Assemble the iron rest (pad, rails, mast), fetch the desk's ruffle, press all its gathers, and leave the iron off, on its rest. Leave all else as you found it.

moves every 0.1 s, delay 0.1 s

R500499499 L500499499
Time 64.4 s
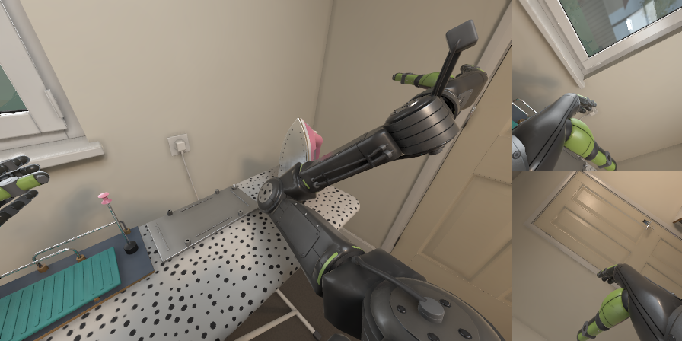C530 R591506357515483597598490483096t515488623i521606624m504606625r487607622l472604602e515574339 L424533303554483582582487444096t515512623i521394624m504394625r487393622l472396602e378581204 E461531

R500497499 L500497499
R500493499e500494500 L500493499e500494500
R501488498e500489500 L500488499e500489500
R500482498e500483500 L501482499e500483500
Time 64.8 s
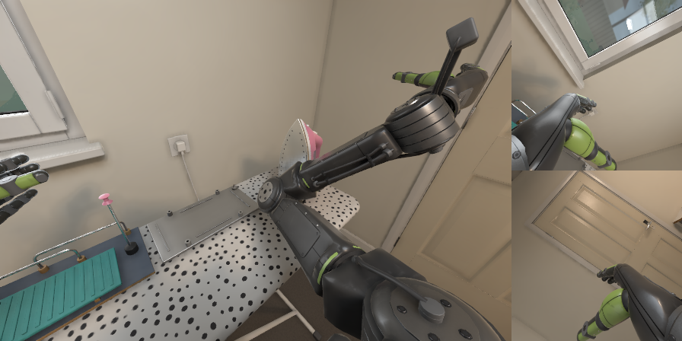C530 R591506357515484597598490483096t515488623i521606624m504606625r487607622l472604602e515574339 L424532303554484582582487444096t515512623i521394624m504394625r487393622l472396602e378582204 E461531

R500478499e500479500 L501478499e500479501
R500473499e501474501 L500473498e499476502
R501477499e501478501 L500477498e500479501
R501478498e500479500 L500478499e500480500
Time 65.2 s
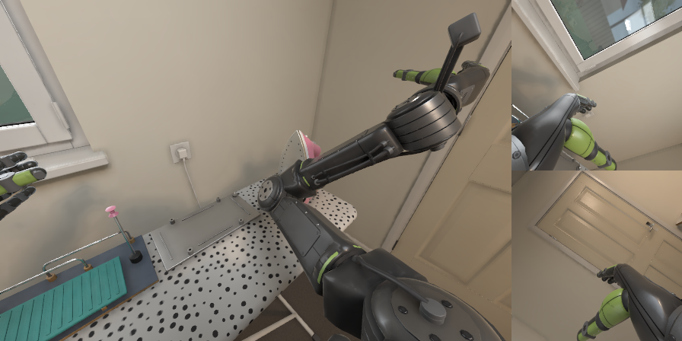C530 R591504357515484597598490483096t515488623i521606624m504606625r487607622l472604602e515572339 L424531303554484583582487444096t515512623i521394624m504394625r487393622l472396602e378580204 E461531

R500477498e500478500 L500477499e500478500
R500477499e500479500 L500478499e500479500
R501479499e500481500 L500480499e500480500
R501478498e500479500 L501478499e500479500
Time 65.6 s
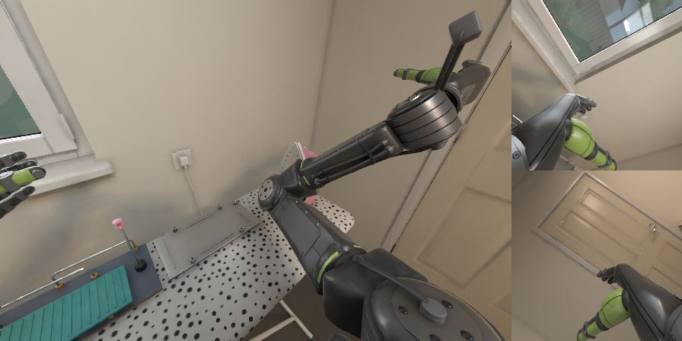C530 R591504357516484597598490483096t515488623i521606624m504606625r487607622l472604602e515573339 L424531303554484583582487444096t515512623i521394624m504394625r487393622l472396602e378581204 E461531

R501478498e500479500 L501477498e500479500
R500478498e500479500 L501478498e500479500
R500480499e499481500 L500480498e500481499
R500480499e499481500 L500480499e500481500
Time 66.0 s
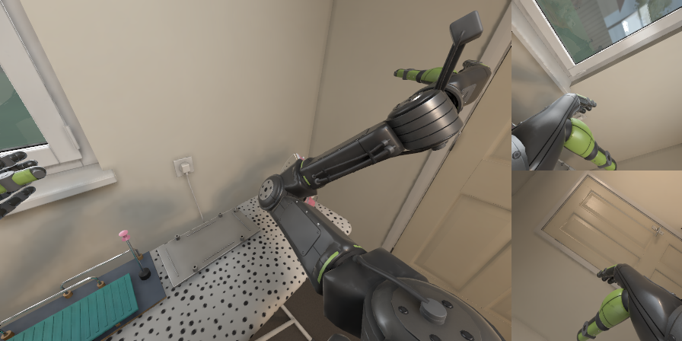C530 R591504357516484597598490483096t515488623i521606624m504606625r487607622l472604602e515573339 L424531303554484583582487444096t515512623i521394624m504394625r487393622l472396602e378581204 E461531

R501480499e500481500 L500480499e500481500
R501480498e500481500 L500480499e500481500
R501481498e500483499 L500481498e500482499
R500480498e500482499 L501480498e500481499
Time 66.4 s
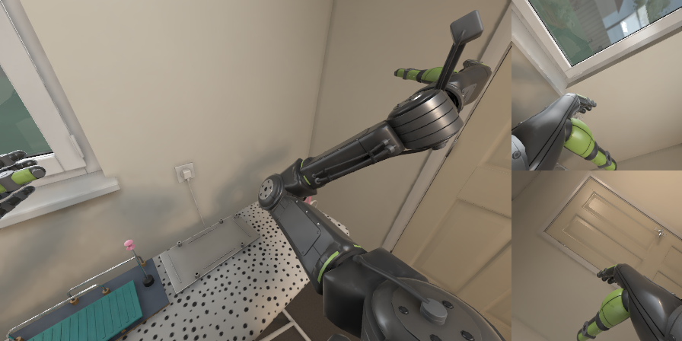C530 R591504357516484597598490483096t515488623i521606624m504606625r487607622l472604602e515572339 L424531303554484583582487444096t515512623i521394624m504394625r487393622l472396602e378580204 E461531

R500479498e499481499 L501479498e500480500
R500481499e499482499 L500481499e500481499
R500486499e498488498 L500486499e501485497
R500492498 L500493499
